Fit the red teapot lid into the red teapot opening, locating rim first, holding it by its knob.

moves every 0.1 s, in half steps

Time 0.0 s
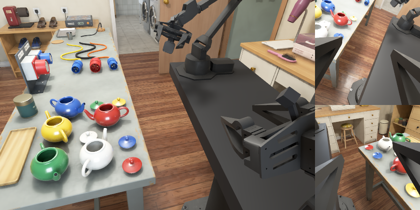C534 R506558438472519406406476524066 L532550321464534587591494541066

R497490500498500501500 L498488501502500503500
R490490485
R481492459503500500495
R470496427506498498500
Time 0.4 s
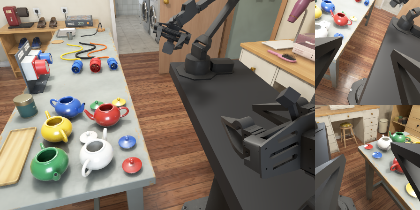C534 R505559435471521406406477524061 L532550321464534587591494541066

R465504398509496495500
R460516381512498493500
R461526373515500490495
R459528372516500488500
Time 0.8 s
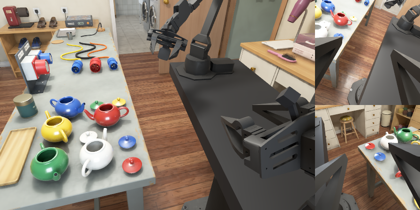C534 R500564418474530408404480521056 L532550321464534587591493541066

R457526374515500486497
R455528378515500486500
R456532382514500489497
R460536381515498490500
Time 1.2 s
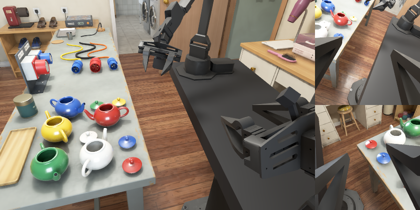C534 R493572400477542412403487519050 L532550321464534587591493541066

R463538379515498490497
R464538376515498490500
R466538372515498490497
R467540371515496493500
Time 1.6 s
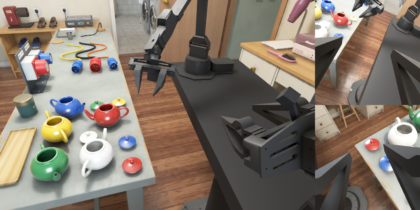C534 R488581383481552417402494519044 L532550321464534587591493541066

R470542374515494493497
R472548377516494495500
R473552381516494495500
R475552390515494496500
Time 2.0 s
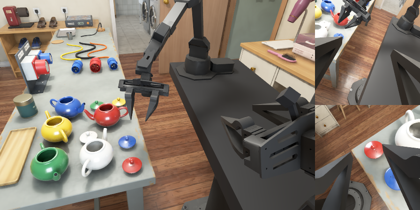C534 R484590367485561422402499518041 L532550321464534587591493541066

R479552402513494497497
R483544420510496497500
R488534439507496499500
R494516457503496500500
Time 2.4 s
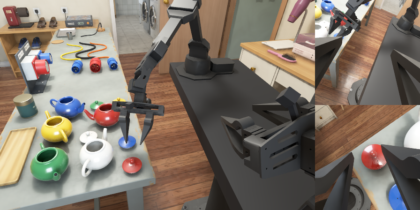C534 R481602355489568427401502517038 L532550321464534587591493541066

hold
hold
hold
R500476484
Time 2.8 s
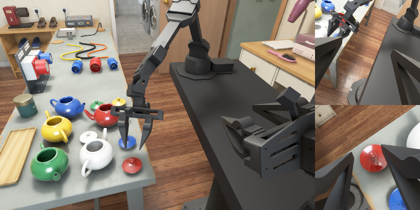C534 R481605353490569429401502516038 L532550321464534587591493541066

R498492481
R494510477495500504500
R492526473495500504500
R491532472497500502500
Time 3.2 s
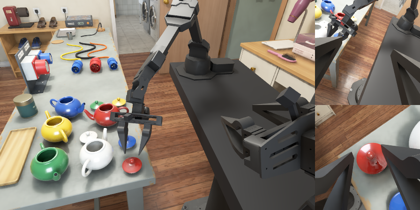C534 R480611352490570429401502516038 L532550321464534587591493541066

R493522472
R495508474
hold
R498480481
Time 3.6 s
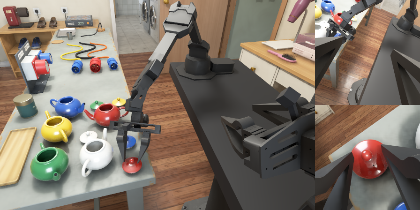C534 R479616351490570430401503516038 L532550321464534587591493541066

hold
R500474484494500505462
hold
R500474484
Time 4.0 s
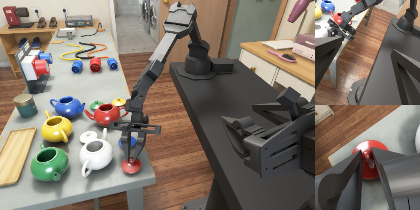C534 R479616350489570429401502517013 L532550321464534587591493541066

hold
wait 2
R498438484492500503500
R493402485491502505500
R486378501494504505500
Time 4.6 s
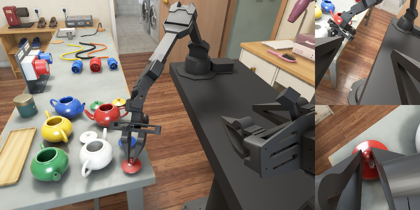C534 R479616351490571430402503517012 L532550321464534587591493541066

R476354521495506507500
R461346548495506507500
R449358578498508504500
R438378602500510503500
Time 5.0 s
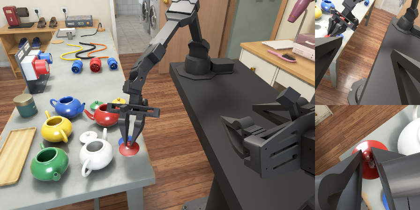C534 R477601356488572431402502519012 L532550321464534587591493541066

R435392615500510503500
R437410618498510504500
R443426618499508506500
R446442619501508504500
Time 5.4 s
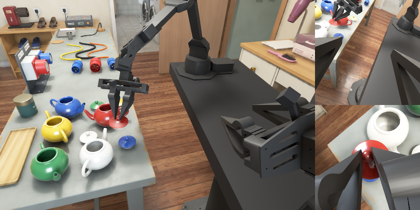C534 R468593374486574435403502524012 L532550321464534587591493541066

R444452620501508504500
R443462621500508503500
R441468620500510503500
R445476614500510503500
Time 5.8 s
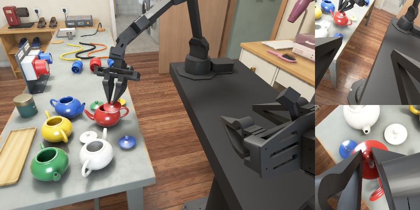C534 R460592393484577438404502527012 L532550321464534587591493541066

R450480605500508503500
R463482585498506504500
R471480563
R483474536497504505500
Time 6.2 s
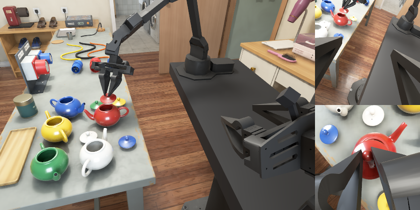C534 R453595408483578440405502530012 L532550321464534587591493541066

hold
hold
hold
R492478481497500505500
R488490461
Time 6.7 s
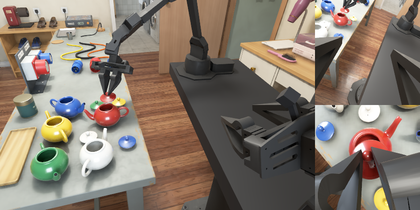C534 R453596410483579441405502531012 L532550321464534587591493541066

R486500453498498507500
R487508451
R489502460
R487494470
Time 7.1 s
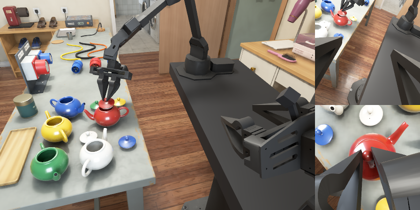C534 R452599404483579441405502530012 L532550321464534587591493541066

R485480481488502507500
R485470491480502510500
R489470499474502513500
R489478509473504511500
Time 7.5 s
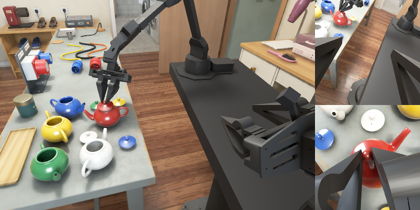C534 R451600403481575436404501529012 L532550321464534587591493541066

R489474509479506509500
hold
R491464502
hold
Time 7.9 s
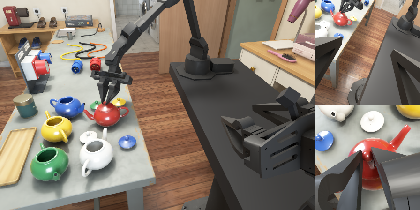C534 R451601404479570432405502531012 L532550321464534587591493541066

R490462500493502508518
hold
hold
hold
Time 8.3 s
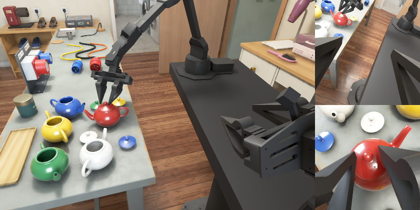C534 R451601404479570431405502531030 L532550321464534587591493541066

R490460503495502507506
R493444508497502505500
R497424515497500505506
R501394527
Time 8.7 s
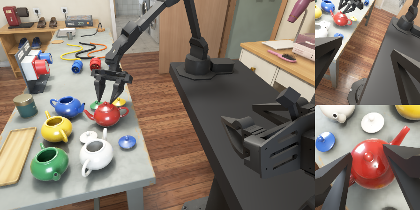C534 R451599404479570431405502531042 L532550321464534587591493541066

R504370540498500507504
R505350549496502508500
R506342553496502511500
R504358548
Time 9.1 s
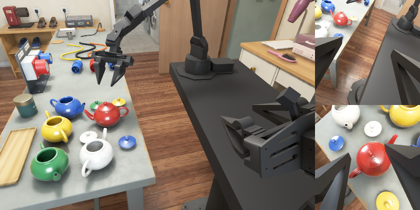C534 R453583410479570431405502531046 L532550321464534587591493541066

R501384537
R497416525
hold
hold
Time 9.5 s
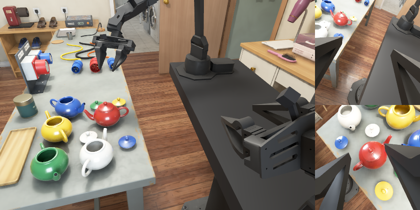C534 R454573415479570432405501530046 L532550321464534587591493541066

hold
hold
hold
hold
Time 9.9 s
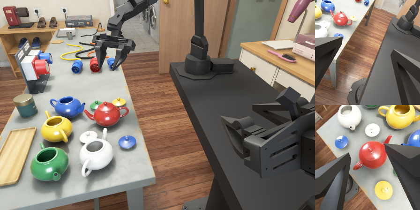C534 R454573415479570432405501530046 L532550321464534587591493541066

hold
hold
hold
hold
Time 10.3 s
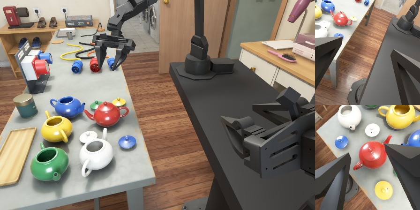C534 R454573415479570432405501530046 L532550321464534587591493541066

done
